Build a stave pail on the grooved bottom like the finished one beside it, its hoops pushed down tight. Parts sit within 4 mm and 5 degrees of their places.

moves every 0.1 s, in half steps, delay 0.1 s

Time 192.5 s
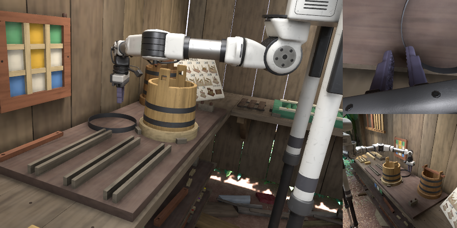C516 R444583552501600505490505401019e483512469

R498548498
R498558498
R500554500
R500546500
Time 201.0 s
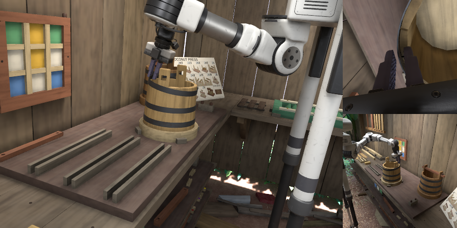C516 R478548532477597511589525461014e488485436

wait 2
R500498500500498500500
R504484498498494498500
R504472498492488495500
R500470500485472488500
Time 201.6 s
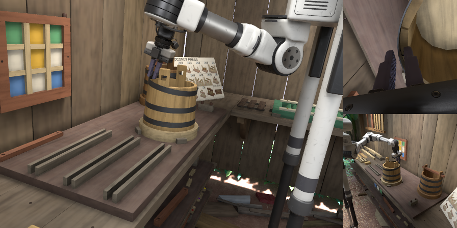C516 R478546532478597509590524463014e488483438

R492478503478458480486
R485486509475450473500
R481494510475446469500
R479500510477446468500
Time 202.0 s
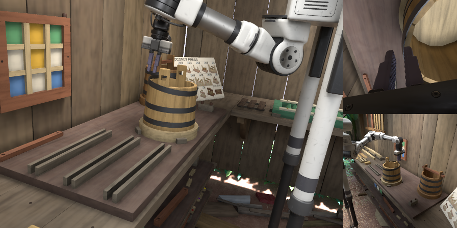C516 R476542533494599489599505490014e487481452

R479506510481446466500
R481516508485448466500
R487526505489454469500
R494528501492464475500
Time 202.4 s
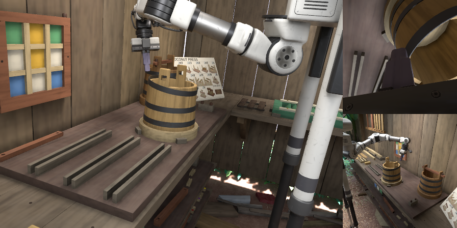C516 R473544535521596480596484525000e486486460

R498522500496474483500
R500514498499486492500
hold
hold
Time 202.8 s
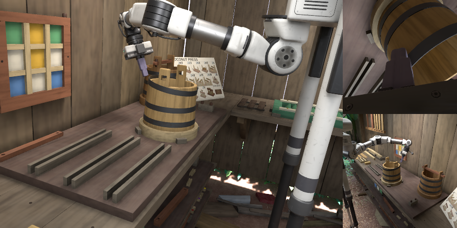C516 R472548535538591482586473544000e484492462

hold
R510502497498502500500
R519506494
R519506494
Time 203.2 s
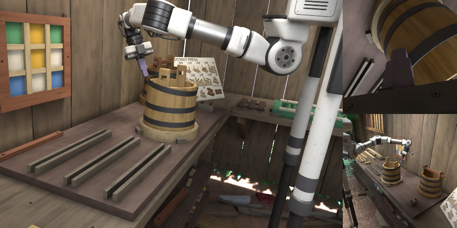C516 R473549535538591481586473544000e484492462

R513502495
hold
R502500498
hold
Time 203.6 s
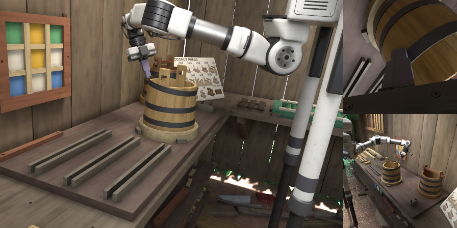C516 R475549534538591481586473544000e484492460

hold
R500508500
R500516500
R500522500
R500524500
R500524500
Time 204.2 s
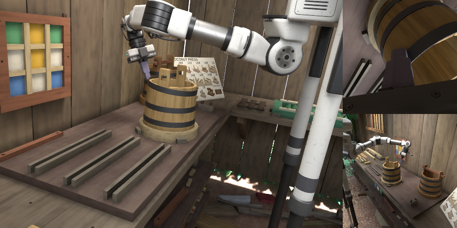C516 R475552534538591481586473544000e484493461

R500522500
R502520500
R502518500
R502512498
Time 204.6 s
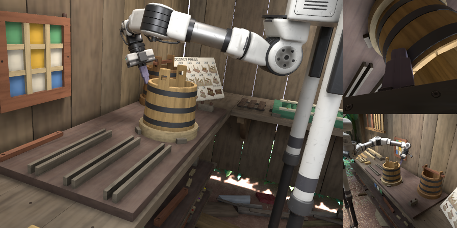C516 R475556534538591481586473544000e483495461

R502506498
hold
hold
R487494507500500500530
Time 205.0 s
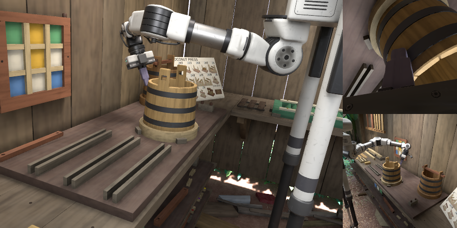C516 R475557534538591481586473544000e483496461

R471486509
R462492496500506502500
R458506476501514506500
R445518450505522509500
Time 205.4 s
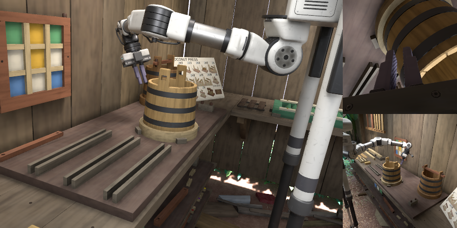C516 R469556534536591480587474541019e484496463

R432524433509528511540
R423530422509530513540
R420532420509532513540
R418532419511534513540
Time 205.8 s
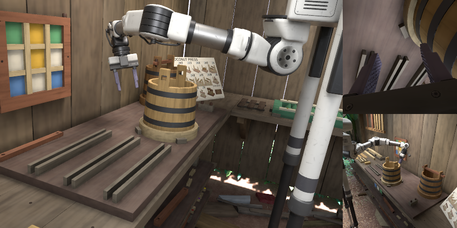C516 R454561520525595480596480522065e483496455

R416532419511536511527
R418532419513534511500
R418532419513534509500
R418530419513534509500
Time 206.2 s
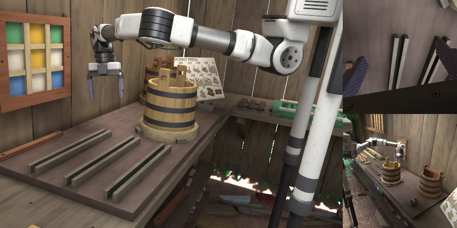C516 R435569501511598485599488492099e484500440

R420530420513534509500
R421530422515534508500
R427530428515534508500
R441536444514530505500
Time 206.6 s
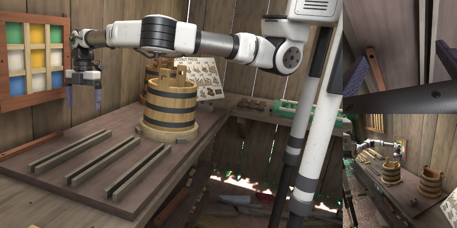C516 R418576484503600494594495467099e486505431

R458542460510526505500
R476544478508518503500
R491540491506512503500
R498524500
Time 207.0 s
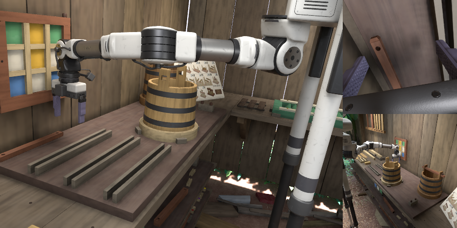C516 R412584479500600500589500454099e486511429

hold
hold
hold
R496516504
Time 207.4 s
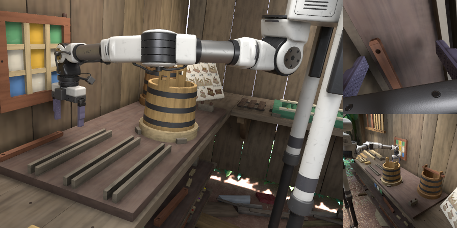C516 R412585479500600500588500453099e486512429

R491532505
R489544509
R489542507
R493540505
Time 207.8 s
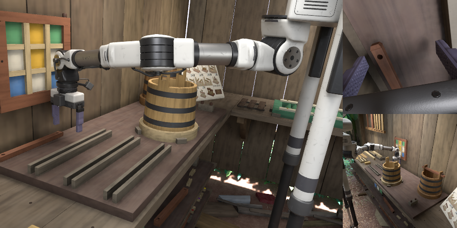C516 R411593480500600500588500453099e485516433

R496534502
R500532500
R500528500
R500516500
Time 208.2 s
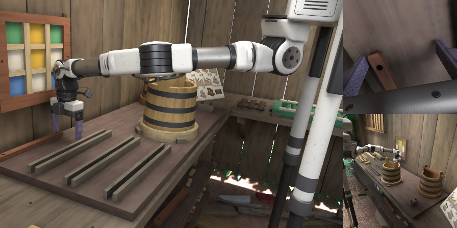C516 R410600480500600500589500454099e485520435

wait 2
R500500500500500500460
R500500500500500500460
R500500500500500500460
hold
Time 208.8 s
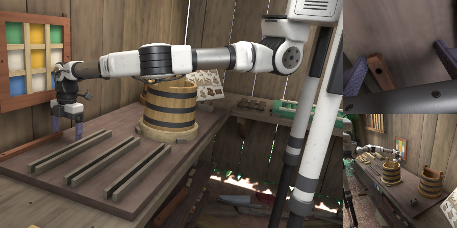C516 R410601481500600500589500454099e485520435

hold
R500500500500500500460
R500500500500500500460
R500500500500500500460
